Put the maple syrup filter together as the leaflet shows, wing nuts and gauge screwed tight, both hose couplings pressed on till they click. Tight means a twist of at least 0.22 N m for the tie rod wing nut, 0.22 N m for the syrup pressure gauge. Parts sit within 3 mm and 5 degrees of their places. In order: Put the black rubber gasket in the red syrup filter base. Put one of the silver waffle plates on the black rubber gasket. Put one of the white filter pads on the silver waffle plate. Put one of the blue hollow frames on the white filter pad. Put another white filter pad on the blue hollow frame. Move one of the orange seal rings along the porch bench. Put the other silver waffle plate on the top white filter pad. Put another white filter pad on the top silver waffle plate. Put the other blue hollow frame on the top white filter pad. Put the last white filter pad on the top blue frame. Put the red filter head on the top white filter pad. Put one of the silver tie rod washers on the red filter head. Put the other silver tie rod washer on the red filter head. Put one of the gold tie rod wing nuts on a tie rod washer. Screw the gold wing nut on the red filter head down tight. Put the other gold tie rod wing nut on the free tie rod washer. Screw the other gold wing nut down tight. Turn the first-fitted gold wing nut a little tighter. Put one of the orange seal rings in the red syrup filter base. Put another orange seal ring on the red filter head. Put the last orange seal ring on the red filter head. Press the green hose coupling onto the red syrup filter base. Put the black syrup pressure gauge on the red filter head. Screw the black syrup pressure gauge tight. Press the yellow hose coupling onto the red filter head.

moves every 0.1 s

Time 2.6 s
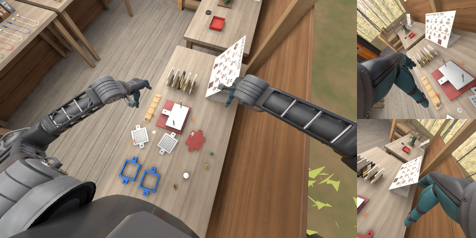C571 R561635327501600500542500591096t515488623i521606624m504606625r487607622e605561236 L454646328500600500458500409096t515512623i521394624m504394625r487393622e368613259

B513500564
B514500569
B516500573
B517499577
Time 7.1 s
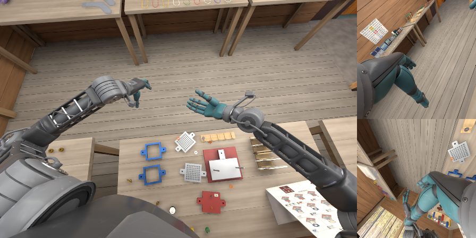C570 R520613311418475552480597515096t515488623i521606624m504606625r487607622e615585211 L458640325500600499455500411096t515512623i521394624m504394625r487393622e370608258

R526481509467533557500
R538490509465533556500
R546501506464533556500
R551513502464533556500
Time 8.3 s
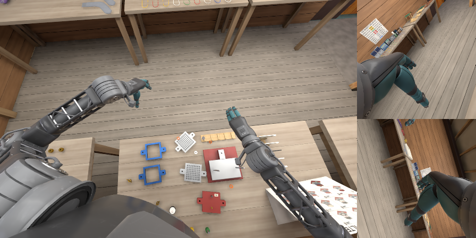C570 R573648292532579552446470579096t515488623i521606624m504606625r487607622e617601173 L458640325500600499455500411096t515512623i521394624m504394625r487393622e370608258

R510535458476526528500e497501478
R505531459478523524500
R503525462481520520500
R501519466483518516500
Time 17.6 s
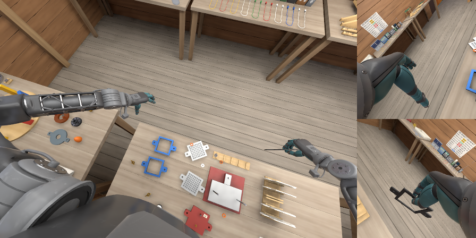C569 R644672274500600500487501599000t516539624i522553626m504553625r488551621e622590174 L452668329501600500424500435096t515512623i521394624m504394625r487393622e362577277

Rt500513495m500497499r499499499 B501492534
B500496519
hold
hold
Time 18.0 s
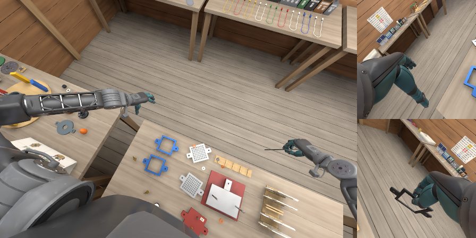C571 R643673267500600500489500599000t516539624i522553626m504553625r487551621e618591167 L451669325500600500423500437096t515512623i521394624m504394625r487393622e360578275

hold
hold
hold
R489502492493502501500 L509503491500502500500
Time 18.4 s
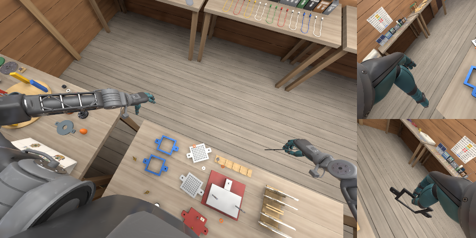C571 R643673267500600500489500599000t516539624i522553626m504552625r487551621e618591167 L451669325500600500423500437096t515512623i521394624m504394625r487393622e360578276

R477505484486504502500 L520506482500505500500
R464508474478505503500 L532510470500507500500
R456509468472507505500 L540512464500509500500
R452511465469508505500 L544514460500510500500
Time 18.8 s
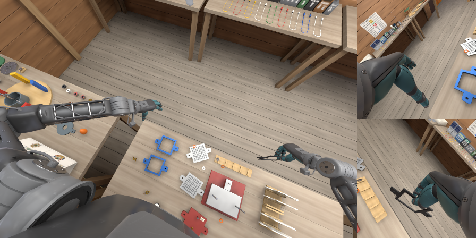C571 R629676256495596471496528596000t516539624i522553626m504552625r487551621e619588166 L463672314500600500417500444096t515512623i521394624m504394625r487393622e363592273

R451512465468508505500 L545514459500510500500
R450512464468507505500 L544514459500510500500
R450513463468507505500 L545513459500510500500
R450513463468508505500 L545513459500510500500
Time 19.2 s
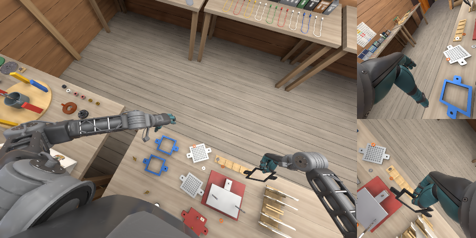C571 R608680240484573434503567574000t516539624i522553626m504552625r487551621e618593171 L482678297500600500410500457096t515512623i521394624m504394625r487393622e373614269

R449514463468508505500 L545514459500510500500
R449514462468508506500t499513496i498490496r501500500 L544514460500510500500
R450515461468508506500e490524518 L544514459500510500500
R451514462469507505500 L545513459500511500500
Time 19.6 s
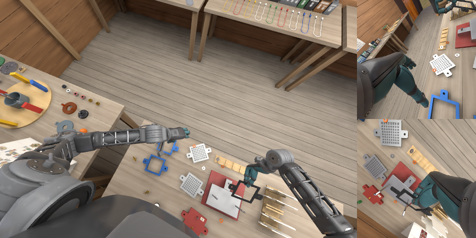C571 R587685223470535411504593536000t515538624i520552625m504552625r488552621e615603178 L501684280500600500404500471096t515512623i521394624m504394625r487393622e388630265

R455513464471507505500 L545514459500511500500
R465511472478506504500 L544513460500510499500
R476507480485504502500m500497499 L544514459499510499500
R488503490492502501500t503508497i500495498 L545513459499510500500
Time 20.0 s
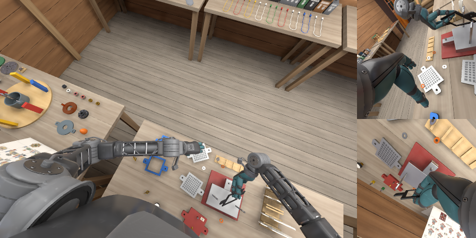C571 R572688211462505408501600505000t513543623i520550625m504551625r488552621e610611182 L518689265500600500401500484096t515512623i521394624m504394625r487393622e406640261

R495502496496501501500t503504499i500497499m500499500 L545513460500510500500
Rt502503499 L544513460500510499500
R499500500t502503499 L540512463500509499500
Ri500496499 L531509472500507500500
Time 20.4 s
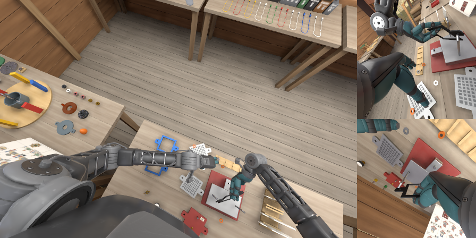C571 R570688209460499408500600499000t514542623i520551625m504551625r488551621e609612182 L539695246500600500400500501096t515512623i521394624m504394625r487393622e424645256

L521506481500505500500
L510504490
L504501495
Rt502505498 L501500499
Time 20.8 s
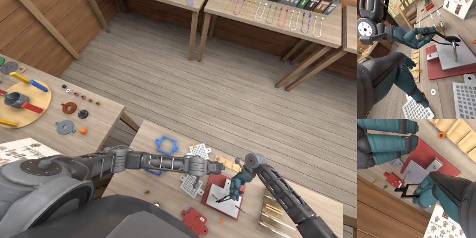C571 R570688209460500408500600499000t514542623i521551625m504551625r488551621e609612182 L544697241500600500400500505096t515512623i521394624m504394625r487393622e431646254

Rm500499499
Ri500496498
hold
Rt502506499
Ri499496499m500498500
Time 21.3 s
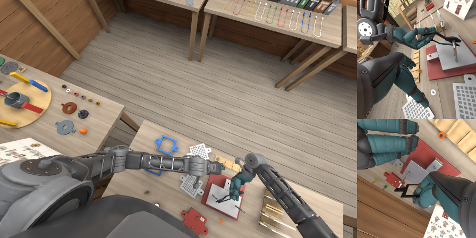C571 R570688209460500408500600500000t514542623i521551625m504551624r488551621e609612182 L545697241500600500400500505096t515512623i521394624m504394625r487393622e431646254

hold
Rt502506498i499494498
Rt502507498i500493498
R500502499497501497500m500497499
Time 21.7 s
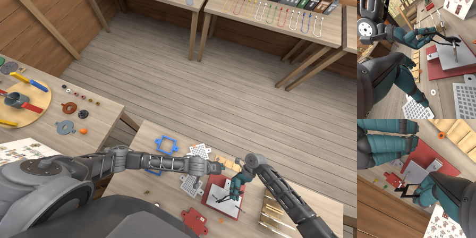C571 R570688209460500408501600499000t514542624i521551626m504550625r488551621e609612182 L545697241500600500400500505096t515512623i521394624m504394625r487393622e431646254

R501504498494503494500t502508497
R501506498492504493500t502509497i499492497
R500506498492504493500t502510497m501497499
R500505498492504493500
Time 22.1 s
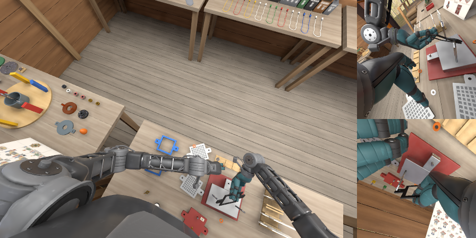C571 R570690209455494411510599488000t514542624i522551626m504549625r488551621e608614184 L545697241500600500400500505096t515512623i521394624m504394625r487393622e431646254

R501505497492504493500
R501505498492504493500t502511496i499492497m500497498
R501505498492504493500i498491497
R500505498493504493500
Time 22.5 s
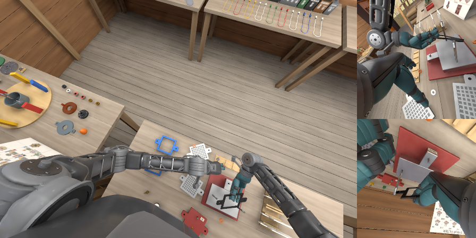C571 R570692208449489415518596477000t514543624i522551626m504549625r488551621e606617186 L545697241500600500400500505096t515512623i521394624m504394625r487393622e431646254

R500504498494503494500i498490496
R501503498496502496500t503511496
Rt503512496
Rm501496498
Rt503514495i500490496
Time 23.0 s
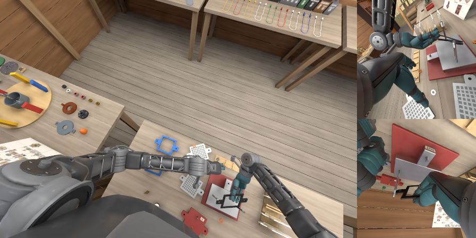C571 R570693207446487417523593471000t513542624i520551626m504549625r488551621e605618187 L545697241500600500400500505096t515512623i521394624m504394625r487393622e431646254

R500500500
hold
hold
R500500500496502499500e500499506
R500500500493503499500
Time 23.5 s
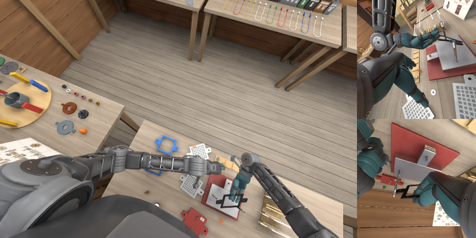C571 R570693207445485418523592467000t514542624i522550625m505549625r488551621e605618188 L545697241500600500400500505096t515512623i521394624m504394625r487393622e431646254

R501499500491503498500e498501511
R501499499491503498500t503513495
R501499500491503498500e498501510
R501499500491503498500r499500500
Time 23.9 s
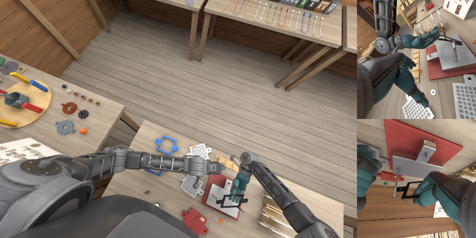C571 R570692207442476422524586456000t513542624i522550625m505549625r489551621e604618192 L545697241500600500400500505096t515512623i521394624m504394625r487393622e431646254

R502499500492504498500t504514495e498500509
R502499500493504498500
R502500500495503497500t505514495e500498507
R502500500
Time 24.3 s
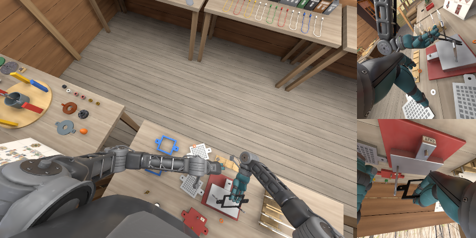C571 R569692207440471426523583449000t512542624i522550625m505549625r488550621e603618195 L544697241500600500400500505096t515512623i521394624m504394625r487393622e431646254

Rm500496498r499502501
hold
hold
R503500499496504496500
R504499497494505495500e502497502
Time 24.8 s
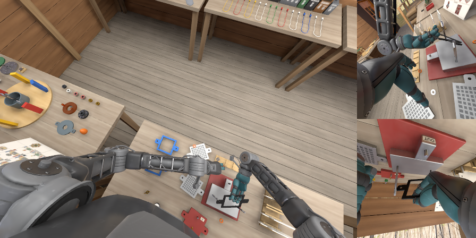C571 R569691207439470427524582447000t512541624i522550626m504549625r488551621e603618196 L544697241500600500400500505096t515512623i521394624m504394625r487393622e431646254

R505499496494506494500t507515495i498490496r499501500e504495502
R505499496494506494500e504495501
R505500497495505494500e503496501
Re502497502
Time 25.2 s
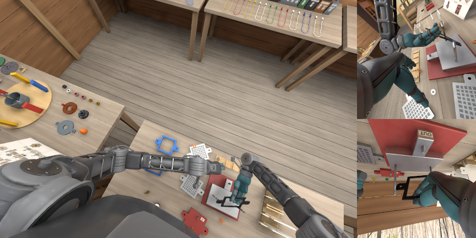C571 R569691206435469431525577441000t512539625i521551626m504548625r488550621e604616197 L544697241500600500400500505096t515512623i521394624m504394625r487393622e431646254

Rt509518494r499503501
hold
hold
R505502499496503495500
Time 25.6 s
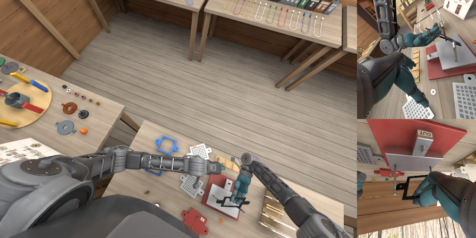C571 R569691206434469431525577441000t512539625i521551626m504548625r489550621e605616198 L544697241500600500400500505096t515512623i521394624m504394625r487393622e431646254

R504502499494503494500e499500505
R503503499493503493500e498500507
R503503499493504493500
R500503500t505514495i499489496m500498499e498500507
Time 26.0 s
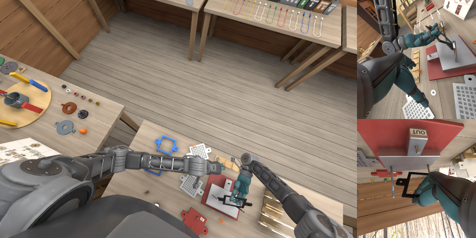C571 R570691206430468436528569434000t515541625i521552626m504548624r488552621e603616200 L545697241500600500400500505096t515512623i521394624m504394625r487393622e431646254

R500503500t505512496i499490496e499498507
R500502501e500498506
R499502499t504512496e500499504
hold
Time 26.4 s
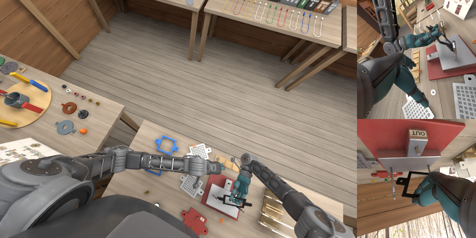C571 R570692206430468437528569433000t515541625i521552626m504548625r488553622e603616203 L545697241500600500400500505096t515512623i521394624m504394625r487393622e431646254

R500502499
R500504499
R500506500
hold
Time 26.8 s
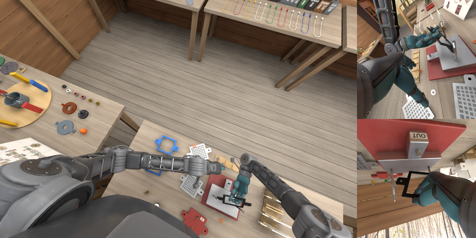C571 R570694206430468437528569433000t515541625i521552626m504548625r488553622e602617203 L545697241500600500400500505096t515512623i521394624m504394625r487393622e431646254

R500502500
hold
R500501500t502512496
hold
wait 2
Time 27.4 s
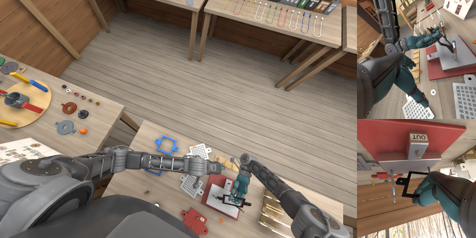C571 R570695206430468437528569433000t515541625i521552626m504548625r487553622e602617204 L545697241500600500400500505096t515512623i521394624m504394625r487393622e431646254

R500495500
R500490500
R501488500
R500490500
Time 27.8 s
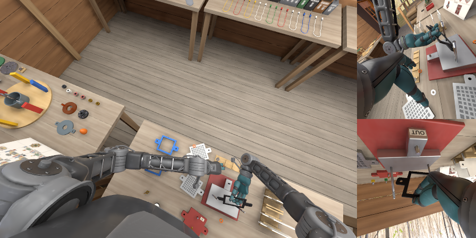C571 R570691206430468437528569434000t515541625i521552626m504548625r487553622e604615202 L545697241500600500400500505096t515512623i521394624m504394625r487393622e431646254

R500494500
hold
R500499500
Rt501511496
hold
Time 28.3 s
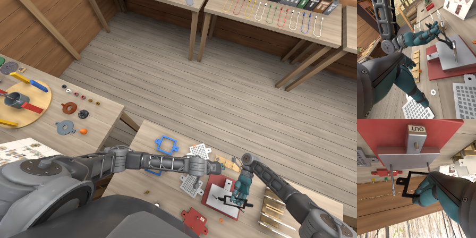C571 R570690206430468437528569433000t514541625i521552626m504548625r487553622e605614201 L545697241500600500400500505096t515512623i521394624m504394625r487393622e431646254

hold
R498500500498501503500
R497500501497502505500e495503508
R496500501497503506500
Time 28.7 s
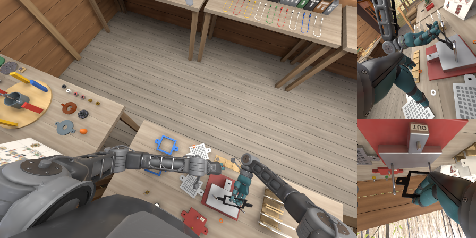C571 R569690206430464438525568431000t514541624i521551626m504548625r487553622e604615203 L545697241500600500400500505096t515512623i521394624m504394625r487393622e431646254

R497500502497503506500
R497501501497503506500e494506506
R496500501498503505500t501509497i500493498m500499500r500499500
R498500501499502503500t501507498i500494498
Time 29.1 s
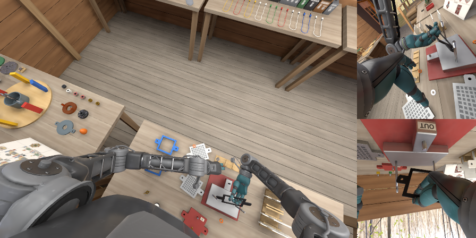C571 R568689207431456443516568428000t514540624i521551626m504548625r487553622e602617205 L545697241500600500400500505096t515512623i521394624m504394625r487393622e431646254

Re498500504
R499500500499500501500r500499500
Rt501511497
Rt502513496
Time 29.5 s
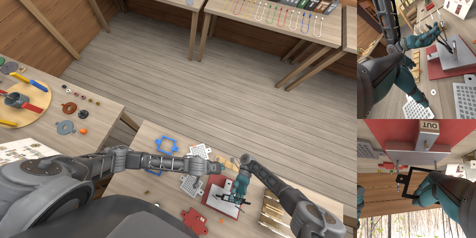C571 R568689207431454444515567427000t513538625i521550626m504547625r488552622e601617206 L545697241500600500400500505096t515512623i521394624m504394625r487393622e431646254

Rt502515495i499494498m500499499
hold
Ri499493497
Rt502514495r500499500
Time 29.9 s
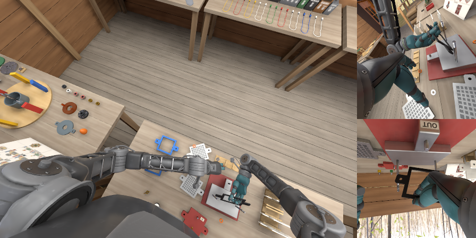C571 R568689207431454444515567427000t513539625i521550626m504548624r487551622e601617206 L545697241500600500400500505096t515512623i521394624m504394625r487393622e431646254

R500501499497500502500t502515495i500492497r500498499
R500501498495500503500e491506509
R499501497494499504500r500499500e490504515
R500500499495499503500e491501517
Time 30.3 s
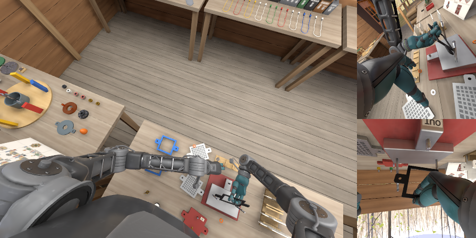C571 R568689207432449446513564424000t513541624i522551626m504548625r488550621e598619209 L545697241500600500400500505096t515512623i521394624m504394625r487393622e431646254

R501501500497500502500t503514495i498491496r500501501
R501501500498500501500m500497499r500499500e495500507
R500500499
Rt503515495
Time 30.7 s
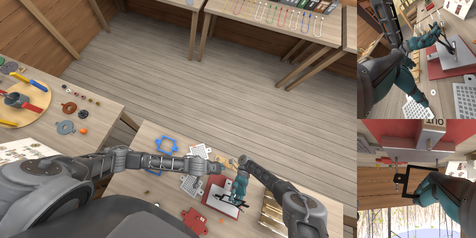C571 R568689207434445448512560421000t513541624i521550625m504548625r487549621e596619213 L545697241500600500400500505096t515512623i521394624m504394625r487393622e431646254

hold
Rr500499499
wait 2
R500501499500500499500
R500502499r500501501
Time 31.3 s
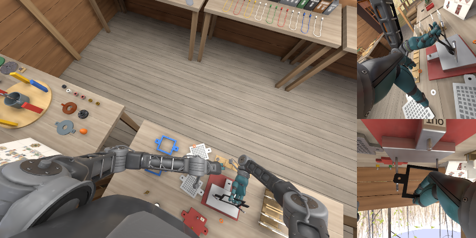C571 R568689206434446448512561421000t513541624i521550625m503548625r488548620e596619213 L545697241500600500400500505096t515512623i521394624m504394625r487393622e431646254

R500503500
R500503501t504515494i499491496m501497498
R501502501r500499500
R501501499
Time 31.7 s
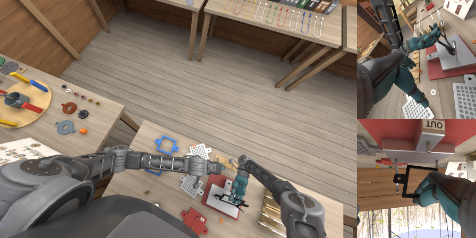C571 R568690207434446448512560421000t513541624i520550625m504548625r488548621e595620213 L545697241500600500400500505096t515512623i521394624m504394625r487393622e431646254

R501501498
R500501498t503513496i500492498m500498499
R499501498t502508498i500494499m500499500
R498500499t502507498r500501501
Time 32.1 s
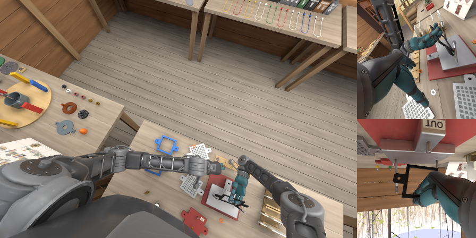C571 R568691206434446448512560421000t513540625i521551626m504549625r488547621e595620213 L545697241500600500400500505096t515512623i521394624m504394625r487393622e431646254

R498500500t503510497i499492497m500498499
R498501501t503512496i499492497
R499501502t504513496r500499500
R500501502t504514495
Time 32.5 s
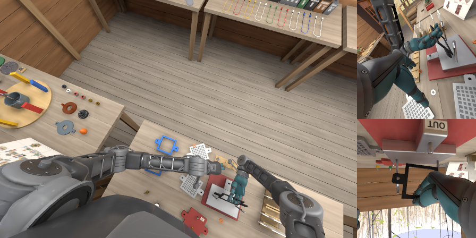C571 R567691206434446448512560421000t513539625i521550626m504548625r488548622e594620213 L545697241500600500400500505096t515512623i521394624m504394625r487393622e431646254

R501500502
R501500501i499492497
R501501500
R501502499
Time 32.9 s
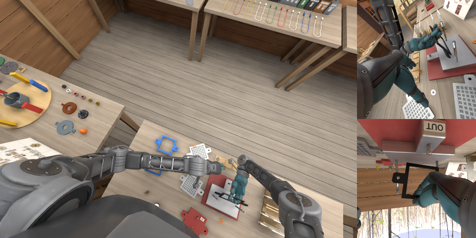C571 R568691207434446448512560421000t513540624i521550626m504548625r488547622e594621213 L545697241500600500400500505096t515512623i521394624m504394625r487393622e431646254

R500503498t503509498i500494498m500499500
R500504499r500501500
R500503500i500495498
Rt504512496i499494498
